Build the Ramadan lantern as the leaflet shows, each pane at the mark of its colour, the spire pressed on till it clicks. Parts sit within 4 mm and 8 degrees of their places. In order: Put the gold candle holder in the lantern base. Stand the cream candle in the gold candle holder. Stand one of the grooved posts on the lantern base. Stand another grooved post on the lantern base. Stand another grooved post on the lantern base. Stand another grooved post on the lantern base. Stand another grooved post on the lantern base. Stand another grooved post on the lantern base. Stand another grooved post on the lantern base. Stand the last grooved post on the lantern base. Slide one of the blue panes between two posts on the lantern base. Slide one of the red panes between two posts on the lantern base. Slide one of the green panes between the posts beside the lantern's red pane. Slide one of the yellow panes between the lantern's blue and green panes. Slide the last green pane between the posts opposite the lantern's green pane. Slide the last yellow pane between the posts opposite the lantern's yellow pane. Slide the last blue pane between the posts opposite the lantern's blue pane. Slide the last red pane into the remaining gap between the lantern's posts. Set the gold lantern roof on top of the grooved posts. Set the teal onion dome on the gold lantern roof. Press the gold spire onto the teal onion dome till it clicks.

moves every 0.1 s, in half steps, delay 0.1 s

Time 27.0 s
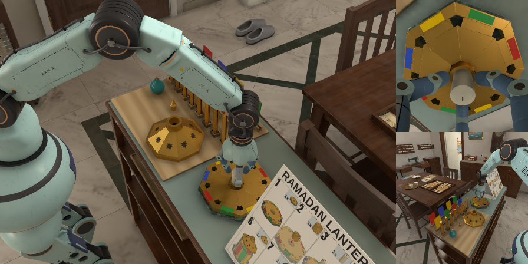C548 R526741433500600500585500447040t500472646i524514646m476514646e457626440

hold
hold
R500482500
R499462503500498500500
R496444515500490500500
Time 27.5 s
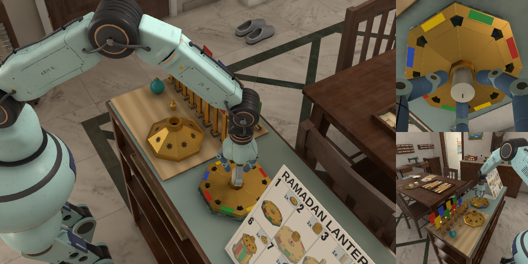C548 R526737433500600500585500447042t500471646i525514646m475515646e456624440

R493436535500478500500t500505500i497498500m504498500
R491438554500460500500
R487446569500442500500
R488454575500436500500t500502500i497498500m502498500
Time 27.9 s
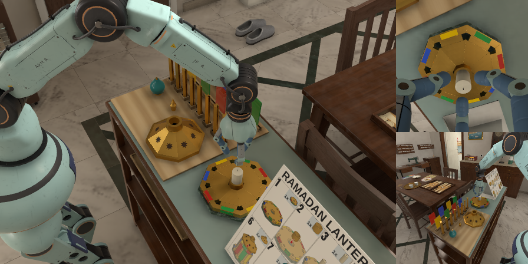C548 R524724444501600500597499474035t500476646i523513646m478513646e450616446

R487458578501434502500t500504499i495498499m505497499
R486464579501434502500t500501500i498499500m501499500
R486468580500436500500t500505498i495497498m506497498
R485476581500440500500t500498501i501500501m499501501
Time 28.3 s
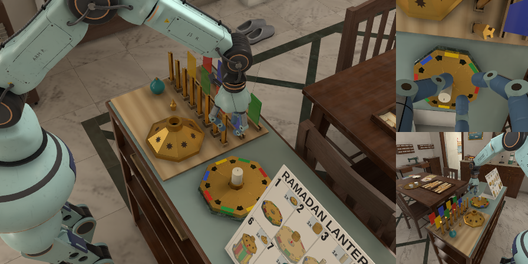C548 R521716461500600500597500523028t500478646i520511646m481511646e445611454

R486484576501448502500
R489500559501466502500
R494514541501482502500
R496522520m499500500
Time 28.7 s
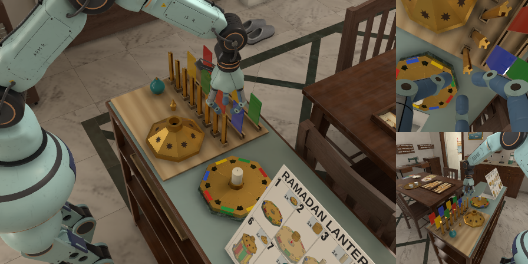C548 R519715474500600500587500549031t500476647i520511646m480512647e444611459

R498522505500498500500
R500516500
R500512500
R500508500
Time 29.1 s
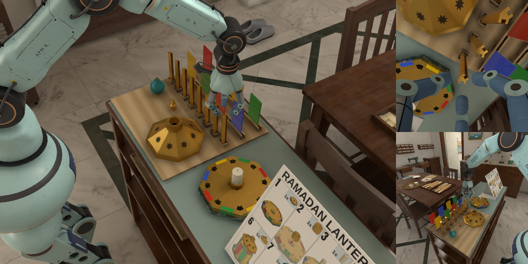C548 R519719475500600500587500550031t500476647i520511647m480512647e445612460

hold
hold
R502520499
R501540497t500504500i496498500m503498500
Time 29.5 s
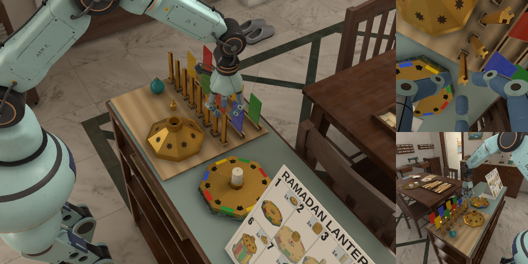C548 R519720475500600500587500550031t500476647i520511647m480512647e445613460

R502540499t500504498i496498498m504497498
R500528500502500499500t500504500i497499500m503498500
R500514500t500503499i496498499m504498499
Rt500498501i501501501m499501501
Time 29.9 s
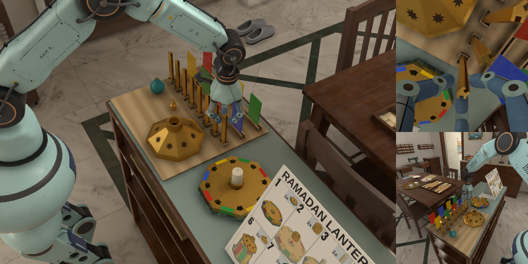C548 R519728475500600500587500550023t500481646i517510646m483509646e448616460

R500500500t500503499i496498499m505498499
Rt500504501i497498501m503498501
Rt500504500
Rt500504501i497498501m503498501
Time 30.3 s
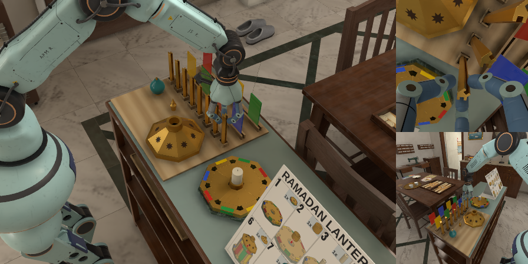C548 R519728475500600500587500550016t500484647i514508647m486508647e448616460

Rt500505500i496498500m505498500
Rt500505500i495497500m505497500
Rt500501499i498499499m502499499
Rt500504498i493496496m507496496
Rt500507496i488494493m512494493
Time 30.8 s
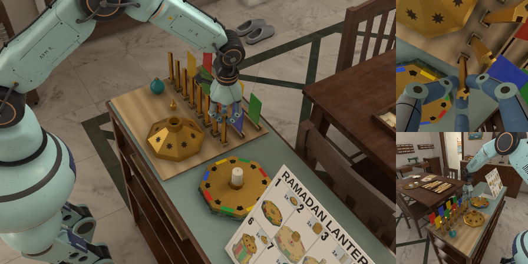C548 R519727475500600500587500550012t500486647i513507647m488507647e448616460

Rt500510495i486493492m514493492
hold
hold
R500484500
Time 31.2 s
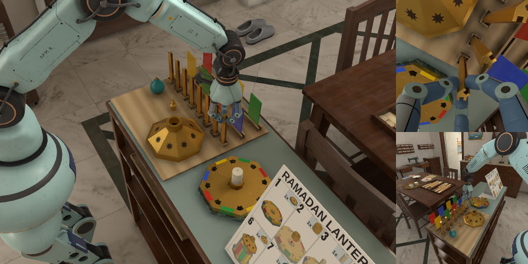C548 R519728475500600500587500550010t500488646i512506647m488506647e448616460

R501466497
R500446491500498500500
R504434480500490500500
R508426449500472500500
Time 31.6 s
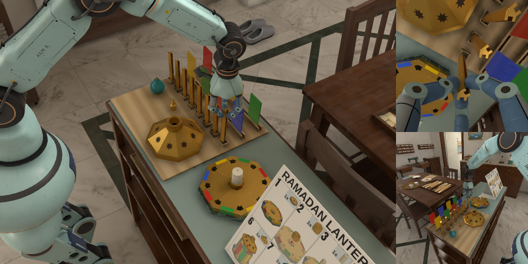C548 R519719473500600500586500551010t500488646i512506647m488506647e446613460

R511432419500454500500
R514444397498444501500
R516458389498438501500
R519474386495436503500
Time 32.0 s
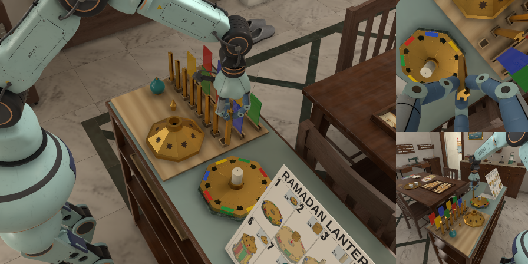C548 R522704452500600500557499582010t500488646i512506647m488506647e442607449

R518488384487438502500
R516506389479440502500
R514522402470444504500
R512540420473452504500
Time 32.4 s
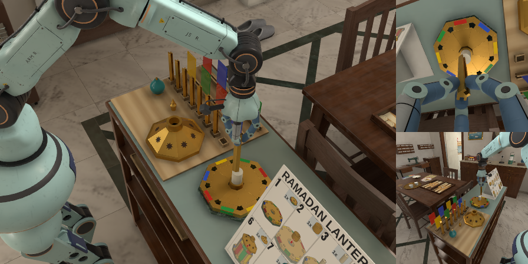C548 R526705427501599487516513598010t500488646i512506647m488506647e445610443

R510552439480460505500
R506552463488474504500t500508496i486494492m514494492
R502548481495486503500
R499536494
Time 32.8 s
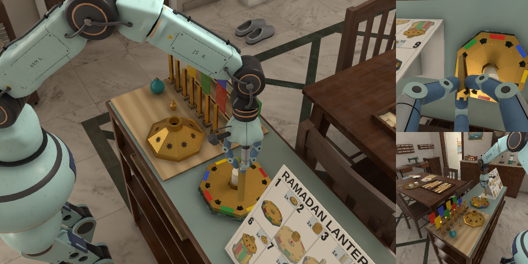C548 R527715418501598478495522597010t500488646i512506647m488506647e449615440

R500526500500498500500
R501518502
R500514500
hold
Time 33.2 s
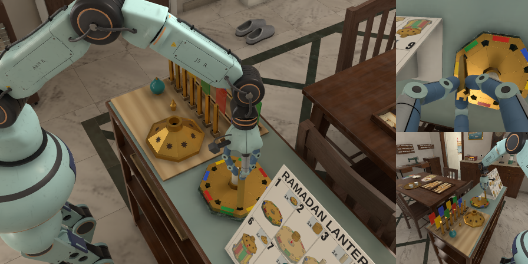C548 R527720418501598478494522597010t500488646i512506646m488506647e451617440

R500502500
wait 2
R500502500i486495492m515495492
R500506500
R498510501501498497500
